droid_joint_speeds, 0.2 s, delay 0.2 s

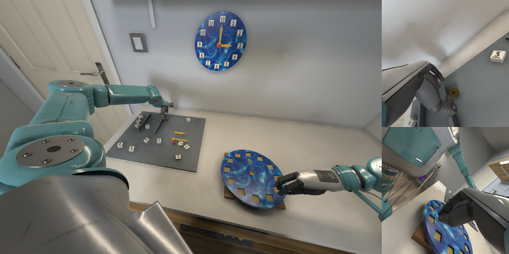R joints 79 16 -72 58 128 -87 -90, 486 -13 80, -24 33 -91, -53 74 41, 0, tips 15 41 124, 22 51 126, 4 50 125. L joints 82 86 -91 84 58 -46 59, 481 638 34, 0 0 -100, -73 -68 0, 26, tips 16 -18 107, 17 -76 107, 6 -43 74. Torso joints 239. Base. Head 47 41. Camera 154 62 502, 52 55 -66, 73 -68 0

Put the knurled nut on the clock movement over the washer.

[0.00, 0.00, 0.00, 0.00, 0.00, 0.00, 0.00, 1.00, 0.000, 0.000, 0.000, 0.000, 0.000, 0.000, 0.000, 0.000, 0.000, 0.02, -0.46, -0.05, 0.06, -0.88, -1.09, -0.10, 0.72, 0.000, 0.000, 0.000, 0.000, 0.000, 0.000, 0.000, 0.000, 0.000, 0.000, 0.000, 0.000, 0.00, 0.00, 0.00]
